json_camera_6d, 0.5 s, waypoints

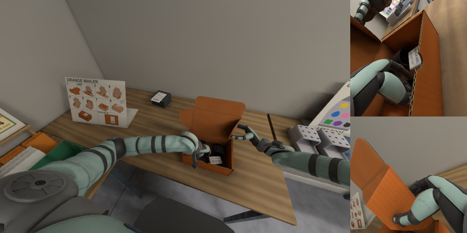R 269 68 551, -97 -7 22, 20 -69 69, 44, tips 13 7 104, 18 64 105, 3 64 105. L 141 209 610, 1 71 71, -91 29 -28, 20, tips 14 -18 104, 18 -61 105, 3 -40 104. Base. Camera 1426, -3 -70 -71
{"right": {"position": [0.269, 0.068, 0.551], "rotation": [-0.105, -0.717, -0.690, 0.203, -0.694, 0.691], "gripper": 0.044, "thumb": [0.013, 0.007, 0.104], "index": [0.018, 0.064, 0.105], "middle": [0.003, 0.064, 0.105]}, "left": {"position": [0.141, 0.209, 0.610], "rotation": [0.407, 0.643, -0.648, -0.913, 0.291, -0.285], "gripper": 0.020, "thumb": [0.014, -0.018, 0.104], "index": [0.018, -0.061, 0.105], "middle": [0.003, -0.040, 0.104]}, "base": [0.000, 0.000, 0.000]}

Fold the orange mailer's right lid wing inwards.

{"right": {"position": [0.260, 0.061, 0.559], "rotation": [-0.107, -0.719, -0.686, 0.250, -0.688, 0.682], "gripper": 0.035, "thumb": [0.012, 0.007, 0.104], "index": [0.018, 0.055, 0.105], "middle": [0.004, 0.055, 0.105]}, "left": {"position": [0.141, 0.214, 0.616], "rotation": [0.394, 0.646, -0.654, -0.919, 0.287, -0.270], "gripper": 0.005, "thumb": [0.013, -0.027, 0.103], "index": [0.018, -0.057, 0.104], "middle": [0.003, -0.039, 0.104]}, "base": [0.000, -0.001, 0.000]}
